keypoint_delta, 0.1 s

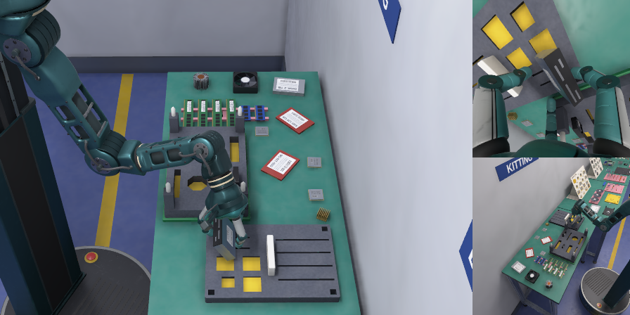R -3 1269 1002, 6 100 0, -51 3 86, 72, tips 0 -45 152, 38 22 153, -39 22 152. Base. Camera 1351, 1 71 70, 100 -1 0

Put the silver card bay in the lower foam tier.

R515498500476503516492497488t500510500i491495500m509495500 B500500500
